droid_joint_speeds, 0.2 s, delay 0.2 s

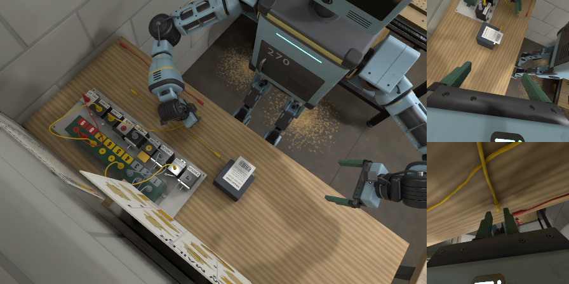R joints 72 41 -76 92 -83 97 67, 372 -207 34, -51 16 -85, -31 -95 1, 25. L joints 71 73 -31 110 -62 93 140, 386 327 337, 10 -58 -81, -99 -16 -1, 110. Torso joints 500. Base. Camera 775 92 1140, -30 -14 -94, -60 79 7

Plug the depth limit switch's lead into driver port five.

[-0.04, -0.02, -0.02, -0.06, -0.03, -0.04, -0.05, 0.77, 0.01, -0.02, -0.01, -0.01, -0.01, 0.01, 0.01, 0.00, 0.000, 0.000, 0.000, 0.00]
